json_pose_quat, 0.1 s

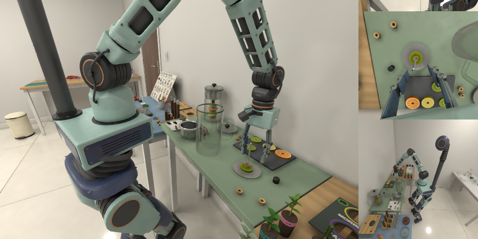R 369 -348 841, 1 0 -100, 8 100 0, 62. Base. Camera -177 -501 1205, 65 64 -40, 69 -72 -3
{"arm": {"position": [0.369, -0.348, 0.841], "rotation": [0.003, 0.041, 0.999, -0.001], "gripper": 0.062}, "base": [0.000, 0.000, 0.000]}

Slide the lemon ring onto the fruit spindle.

{"arm": {"position": [0.390, -0.350, 0.842], "rotation": [0.004, -0.041, 0.999, -0.002], "gripper": 0.063}}
